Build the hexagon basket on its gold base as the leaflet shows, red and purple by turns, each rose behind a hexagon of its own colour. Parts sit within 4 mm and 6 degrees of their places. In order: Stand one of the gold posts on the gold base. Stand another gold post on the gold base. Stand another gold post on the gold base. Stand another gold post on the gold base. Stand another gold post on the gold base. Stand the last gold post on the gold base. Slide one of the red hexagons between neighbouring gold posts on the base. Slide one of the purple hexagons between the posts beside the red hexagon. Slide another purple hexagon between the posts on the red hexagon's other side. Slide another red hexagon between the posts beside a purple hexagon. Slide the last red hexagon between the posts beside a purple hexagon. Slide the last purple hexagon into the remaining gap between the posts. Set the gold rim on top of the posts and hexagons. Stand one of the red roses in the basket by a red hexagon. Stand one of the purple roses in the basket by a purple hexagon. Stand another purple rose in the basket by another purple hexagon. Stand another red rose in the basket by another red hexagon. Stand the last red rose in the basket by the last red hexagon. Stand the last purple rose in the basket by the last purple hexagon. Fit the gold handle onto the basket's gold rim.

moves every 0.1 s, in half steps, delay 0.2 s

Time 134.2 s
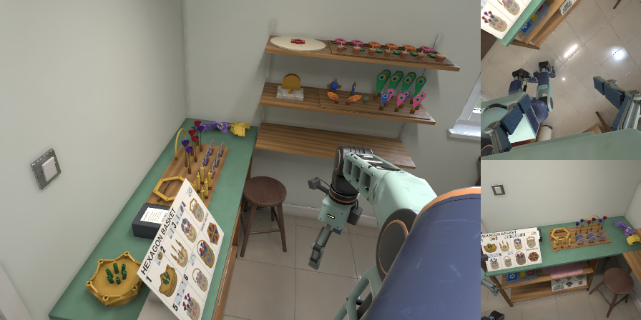C533 R565656386500600500560500580138e556562303

hold
R500494500
R500480500e500482500
R500464500e500464500
R500456500e500456500
R500456500e500458500
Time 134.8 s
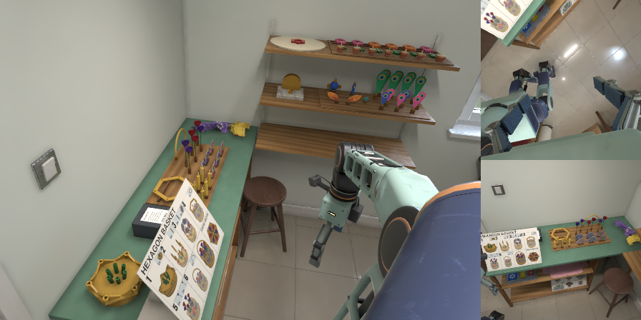C533 R565651386500600500560500580138e556558302

R500462500e498458501
R500476500e498468504
hold
hold
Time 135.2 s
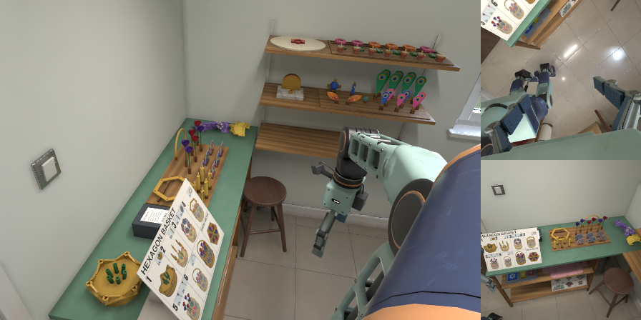C533 R565644386500600500560500580138e556549303

hold
hold
hold
hold
B501498502
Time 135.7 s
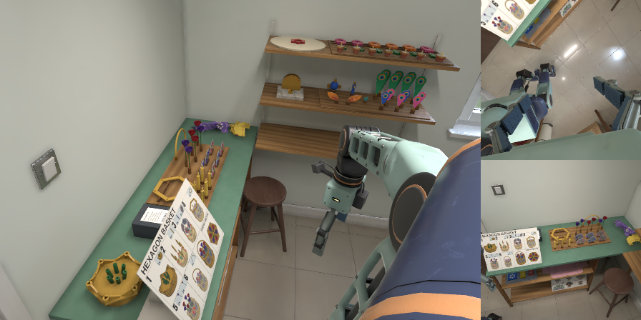C533 R565644386500600500560501580138e556549303

B502494504
B503491506
B503488507
B504485509
B506482511
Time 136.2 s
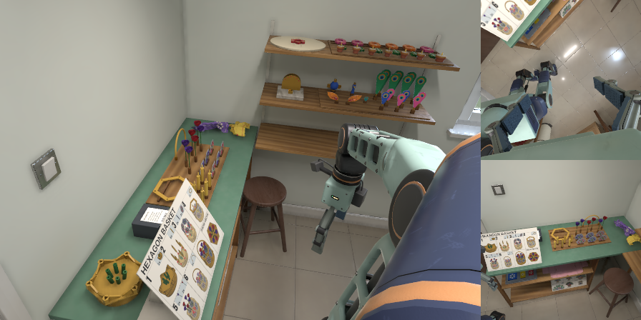C533 R565644389500600500558500581138e557549306

B507480513
B507477515
B508475517
B509472518
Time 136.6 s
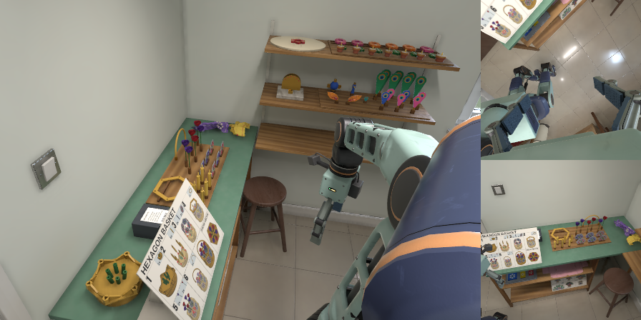C533 R564644397500600500556500583138e560549315

B510470519
B510468520
B511467522
B511465523
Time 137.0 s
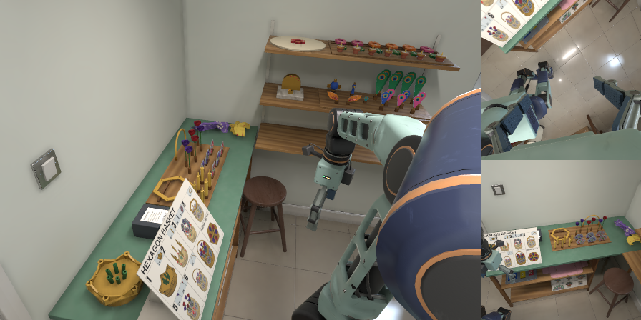C533 R563643410500600500551500586138e564549328

B512464524
B512463524
B512462525
B512461525
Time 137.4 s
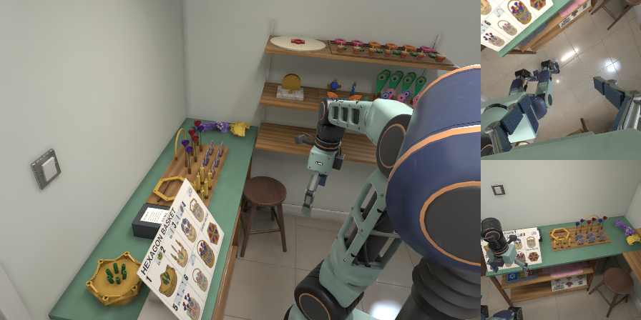C533 R561644426500600500545500590138e567549345

B513461525
B513461525
B513462525
B513461525
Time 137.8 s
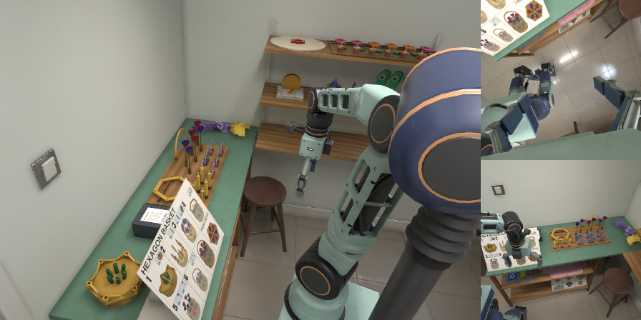C533 R557644444500600499538500593138e569549363

B512462525
B512463524
B512464524
B511465522
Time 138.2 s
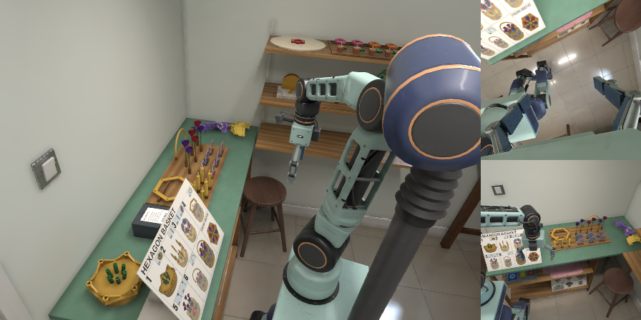C533 R552644461500600499530500595138e570549381

B511467521
B510469521
B510471520
B509472518
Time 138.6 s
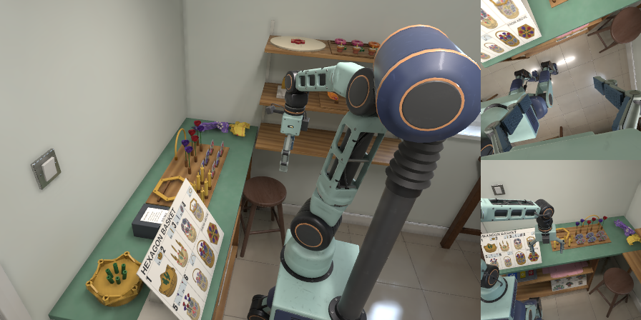C533 R546644476500600499524501597138e570549397

B508474516
B507477514
B506480513
B505483511
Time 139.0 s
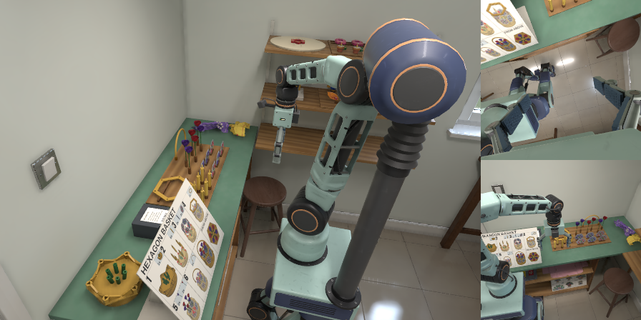C533 R541644487500600499519501598138e569549409

B504486509
B504489507
B503492506
B502495504
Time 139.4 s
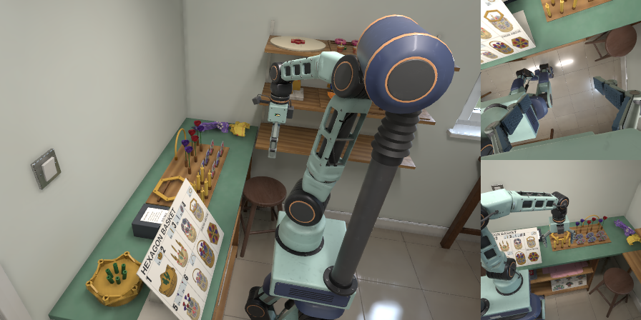C533 R538644493500600499516501599138e568549416

hold
hold
hold
R475510506500500500460
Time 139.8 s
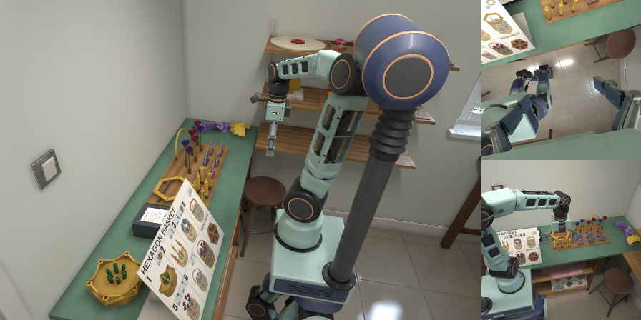C533 R537644495500600499515501599138e568549417

R447524510500500500460
R425544514500500500460
R419560516500500500460
R419568516500500500460
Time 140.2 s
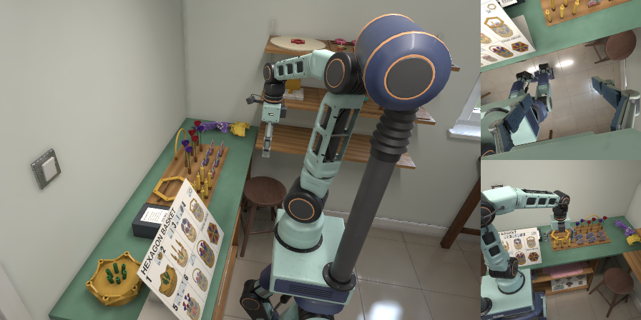C533 R529647496500600499515501599121e559549421

R416570516502500500460
R416570516502500502460
R416572516502500502462
R416570516
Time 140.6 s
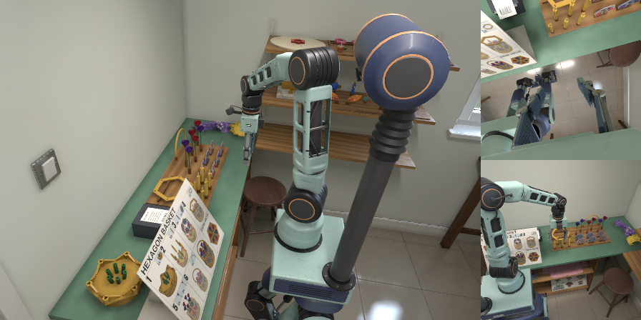C533 R511662500501600499515501599064e538551430

R414570517
R416570516
R418570516
R418568516
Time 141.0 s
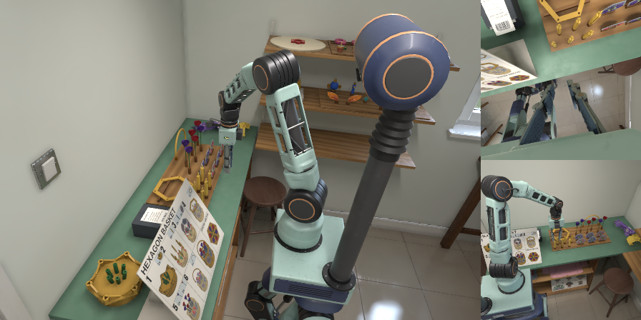C533 R493677503501600499515501599033e518559438

R423564515
R435558512
R451550511
R473536508
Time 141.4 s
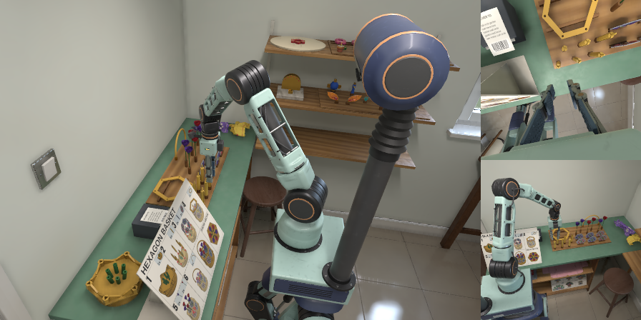C533 R476692506501600499515501599033e504570445

R488528503
R496514501
hold
hold
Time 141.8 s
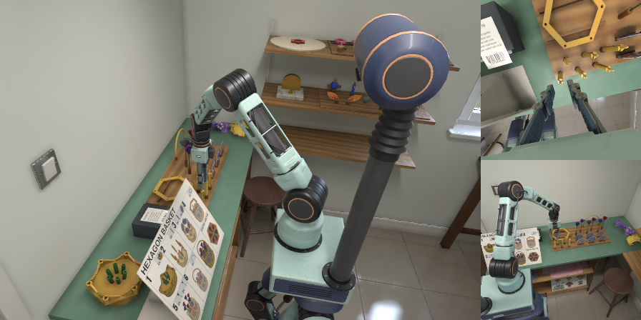C533 R471700507501600499515501599033e500574447

hold
R500542500e481522508
R500582498
R500600498
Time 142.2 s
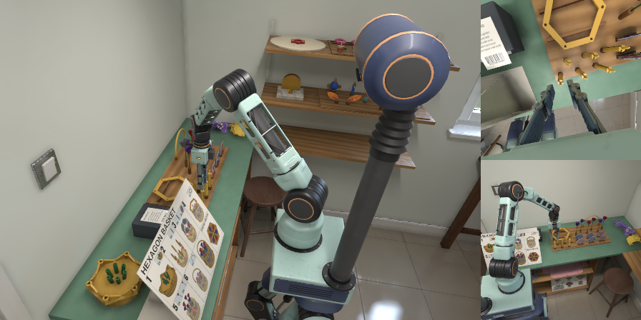C533 R471703507500600499515500599033e499575448

R502590500500500500494
R502562500
R500530500
R500508500500500502500
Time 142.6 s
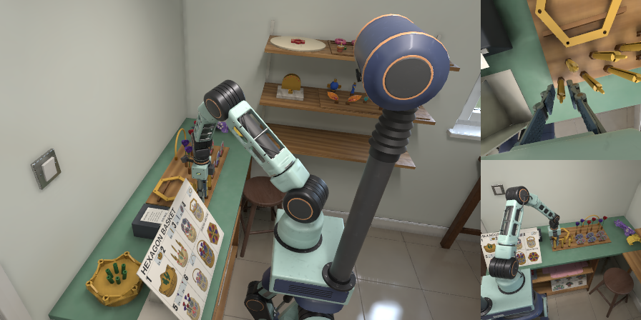C533 R471722507501600499515501599027e493585455

hold
hold
R500500500500500500473
hold
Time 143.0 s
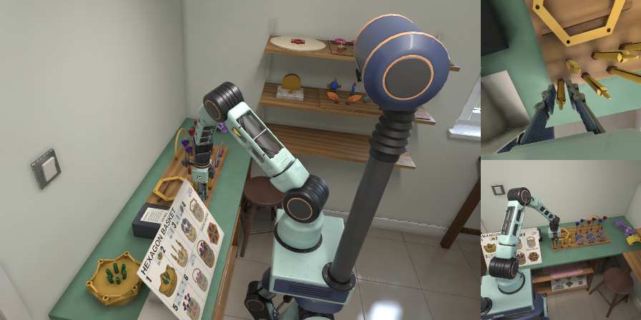C533 R471723507500600499515501599027e493586456

hold
hold
hold
hold
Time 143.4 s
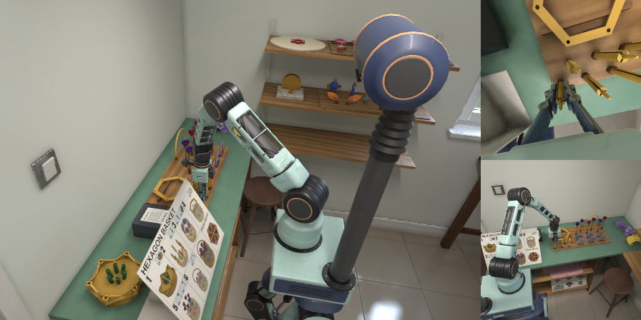C533 R471723507500600499515501599015e493586456

hold
hold
R500466500
R495432497
R479410486500502500500
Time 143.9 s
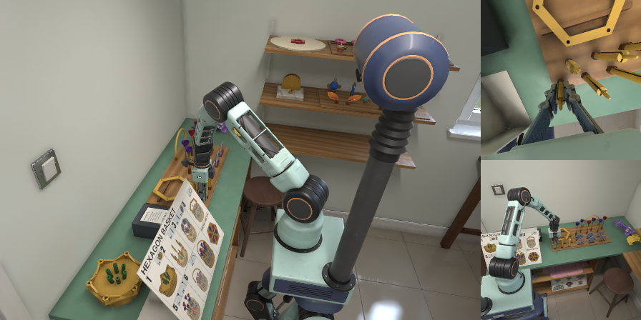C533 R471720507500600499515501599014e494584455

R457412473500506500500
R431430456500512498500
R411454438500518498500e472498437
R399478424500522498500
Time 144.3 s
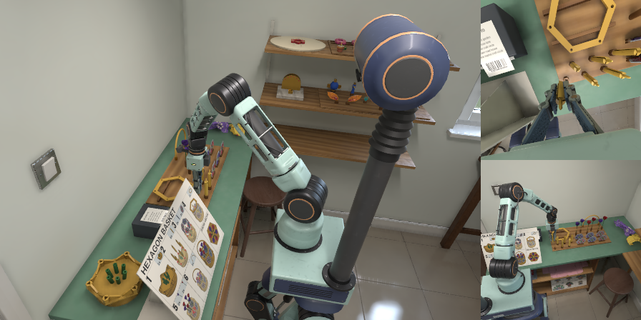C533 R462702501500600499520501598014e497576444

R400492418500524500500
R405498412500526502500
R410498407500526502500
R417498403500528500500
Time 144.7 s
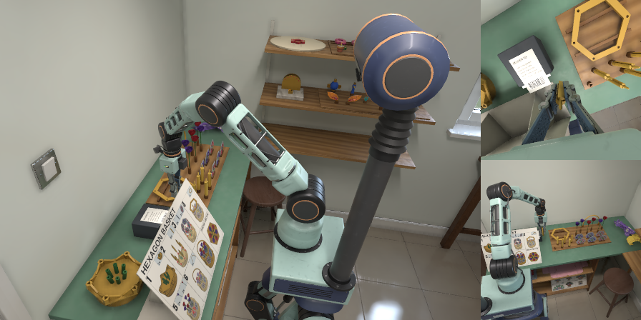C533 R441699484501600499537500593014e489579431

R423500400500530500500
R430500397500530502500e481520432
R437500389500530502500e485520430
R445498387500530502500e491516432
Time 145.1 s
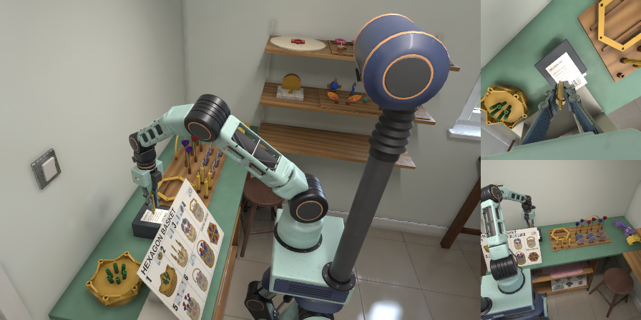C533 R425699462501600500557500582014e484583417

R450498384500532502500
R460500382500530500500
R465500377498528500500
R471498375498526500500
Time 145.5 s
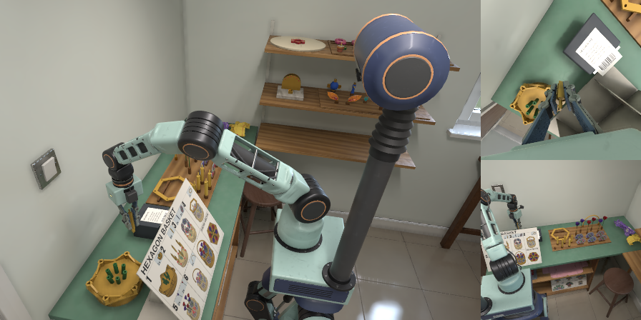C533 R414698436501600500574499567014e482587402

R479498376500526500500
R487500376500522502500e514514431
R493502377500520502500
R499510392500516500500
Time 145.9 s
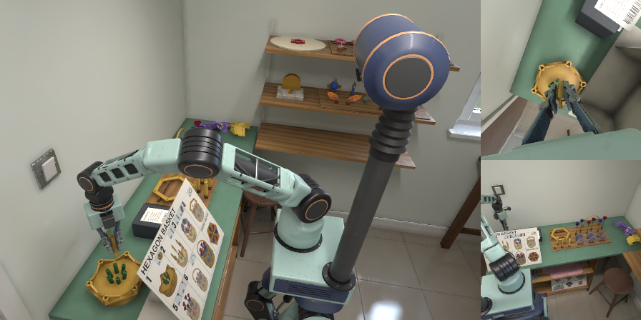C533 R410698409501600500585499552014e485590388

R500522408498512500500
R501534432
R503542458
R502538479
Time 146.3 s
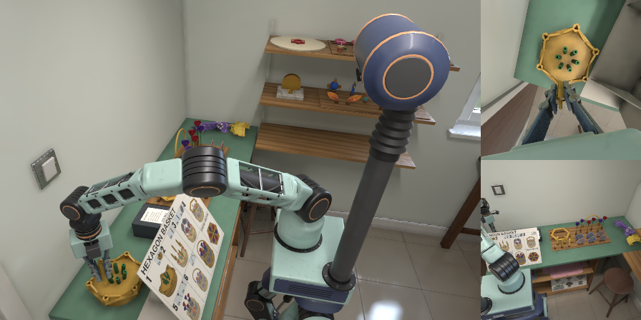C533 R410703389501600500590499544014e487594378

R500528492
R500512500
hold
hold
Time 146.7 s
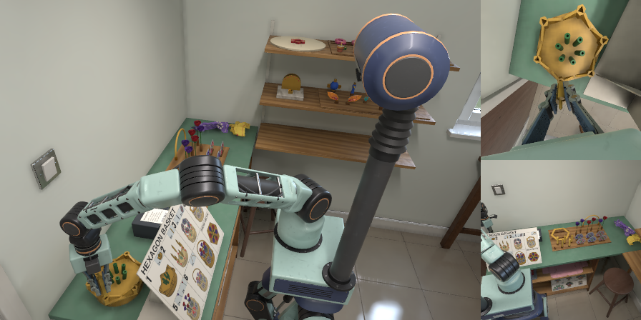C533 R410709386501600500590499544014e485597377

R500500500
hold
R500504498
R502506498
R502508498
R502510498
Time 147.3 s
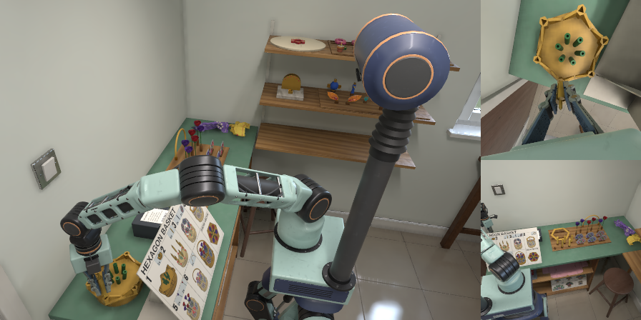C533 R410709386501600500590499544014e485597377

R500512500
R500514500
R500514500
R500510500
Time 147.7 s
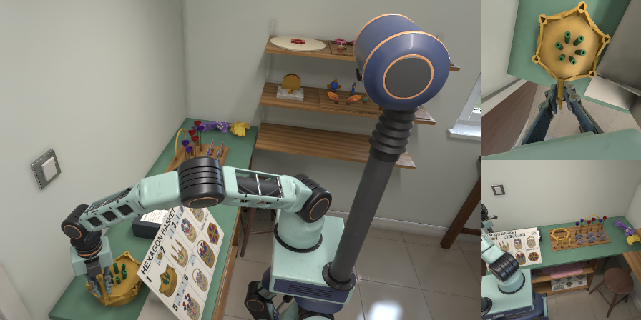C533 R410711386501600500590499544014e485598376

R500510500
R500510500
R500508500
hold
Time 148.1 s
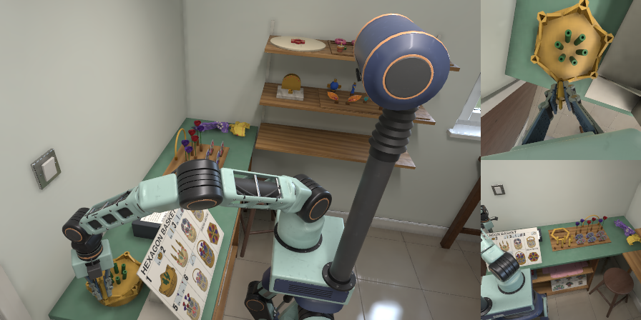C533 R410714386501600500590499544014e484600376

hold
R500504500500502500515
hold
hold
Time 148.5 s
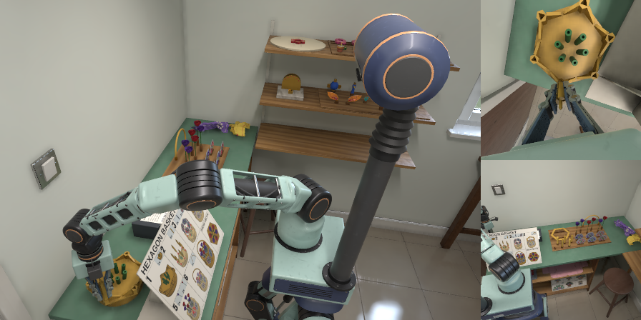C533 R410714386501600500590499544016e484600376

hold
hold
hold
R500472500
R500440500e516474499
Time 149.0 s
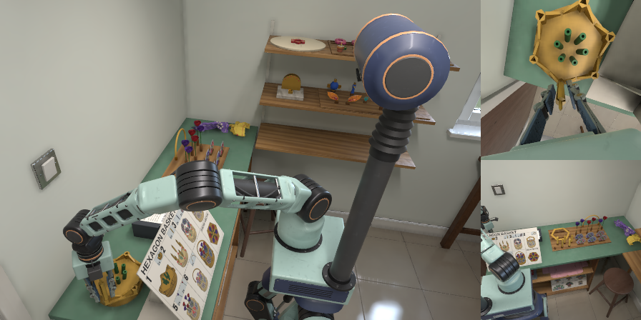C533 R410715386501600500590499543030e484600376

R500412500e523462501
R501406506500500498504e524458507
R503418542
R506442585
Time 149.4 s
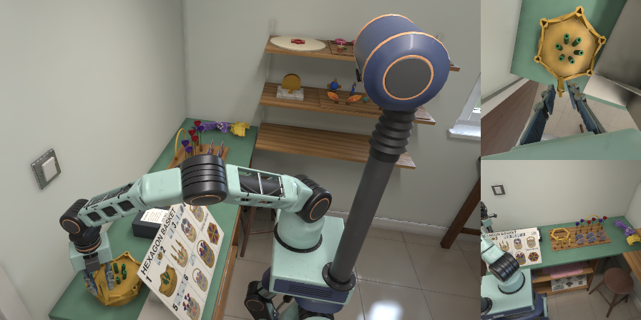C533 R410701386501600500590500544030e489592377

R509472615
R513496626500502500500
R518506627
R522506628500502500500e486492550
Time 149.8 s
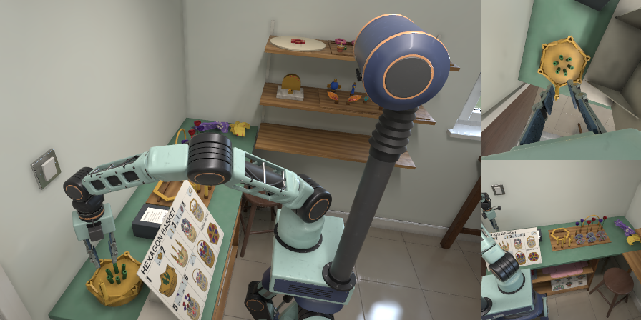C533 R412690405501600499590499543034e488585387

R527506625
R532506626502502500500
R536504625502504500500
R541506622
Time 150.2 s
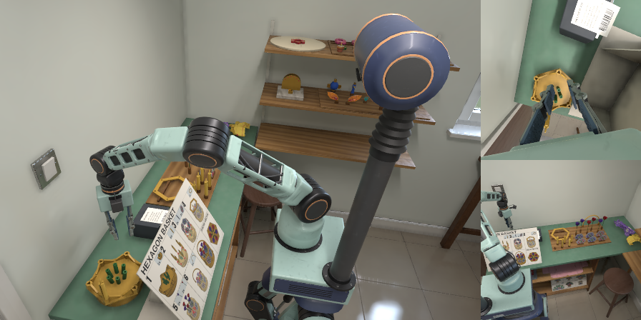C533 R417692433501600499591500542034e486583399

R545506621500502500500
R549506620500504500500e494500559
R555506619e496502556
R558506614502502500500
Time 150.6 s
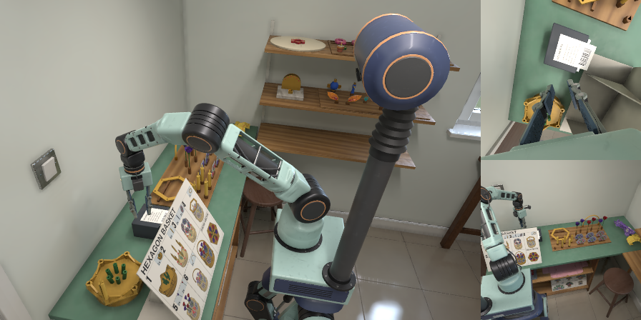C533 R425693460501600499592500540034e485582413

R562506613502504500500
R566506613
R569506608500502500500
R570504605500502500500
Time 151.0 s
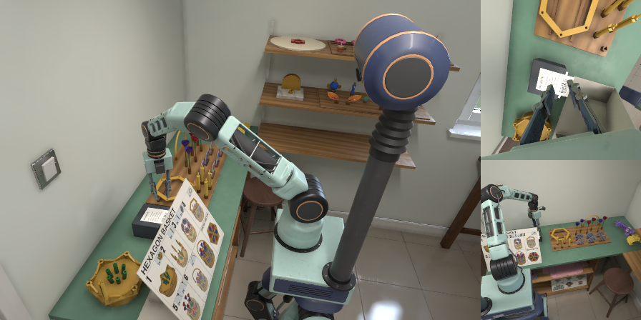C533 R438694485501600499593500538034e485582427

R568504594e508508556
R565506584
R553508566
R542512552
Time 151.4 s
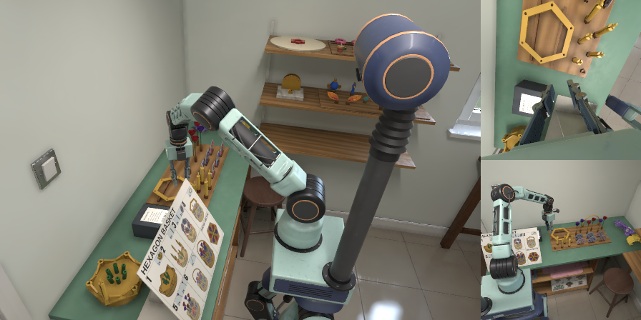C533 R453696507500600498593501537034e487584441

R525518529
R511520514
R503514503
hold
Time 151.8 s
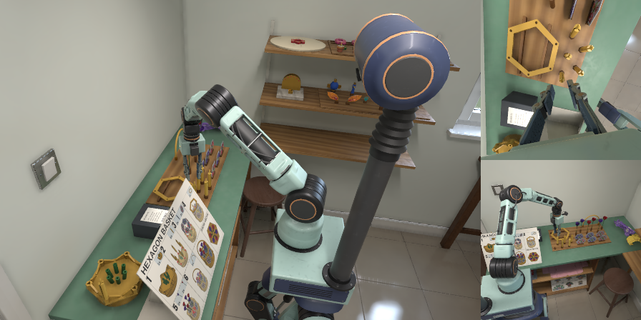C533 R460699516500600498593501537034e488586447

hold
hold
R500540500
R500582500
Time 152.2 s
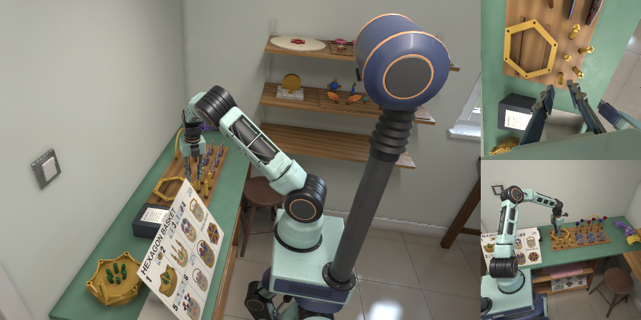C533 R461700516500600499593500537034e488586447

R500600500
R502592500500502500494e478550521
R500562500e484536512
R500532500e493516506
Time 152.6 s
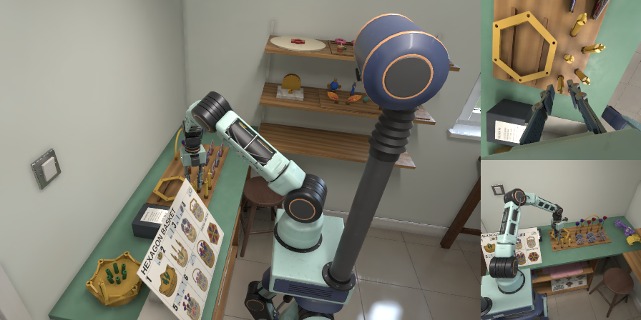C533 R461716516501600498593500536033e484596452

Re498504500
hold
hold
R500500500500500502472
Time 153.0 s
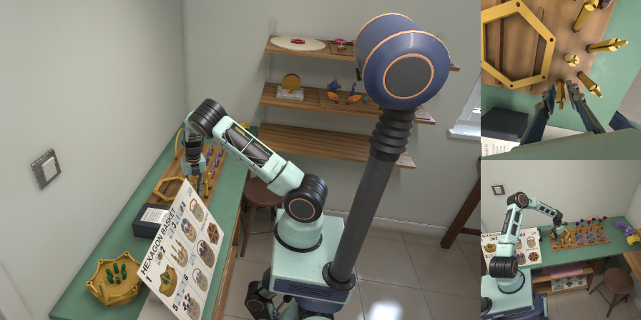C533 R461723516500600498593500536028e483598453

hold
hold
hold
hold
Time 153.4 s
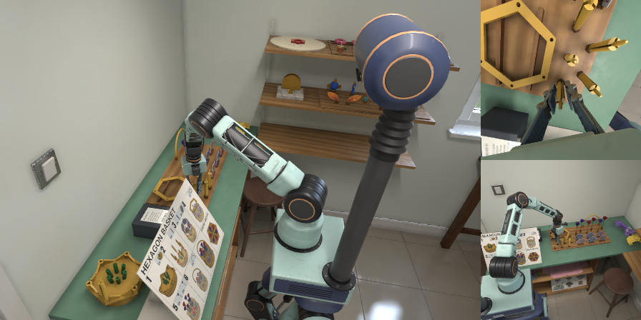C533 R461723516499600499593501536015e483598453

hold
hold
hold
R500466500
R498432498
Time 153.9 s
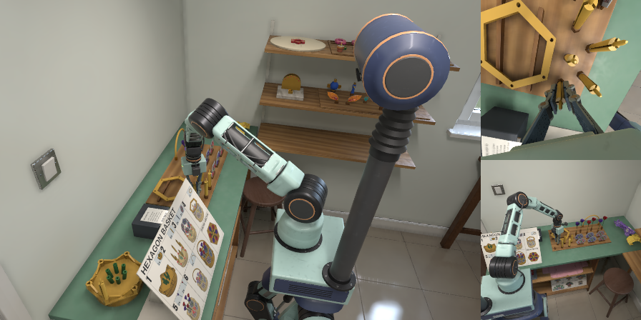C533 R461723516500600499593501536014e483598453

R490410482
R477408460
R460426431500498498500
R447454409
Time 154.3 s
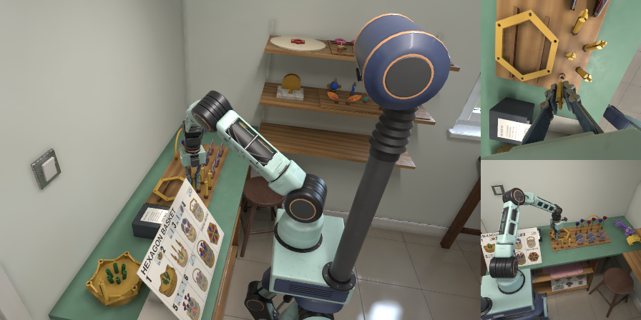C533 R458705512499600499593501536014e487587445

R438478397500498498500e491484422
R436492395
R438498393500498500500
R438498395500496500500
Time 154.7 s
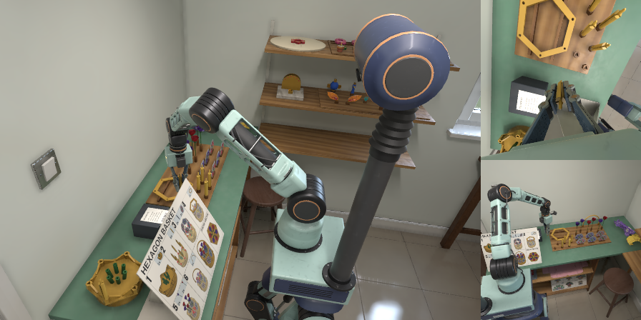C533 R446699491500600499593500537014e486582429

R438498393
R436500393498498500500
R436500395498498500500
R438500395498496500500e491514441
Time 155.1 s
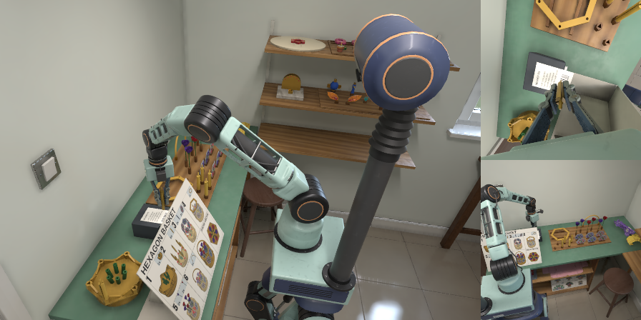C533 R433699468501600500592500539014e485582416

R438500393
R438500393500498500500
R438498395500498500500
R438500393500496500500
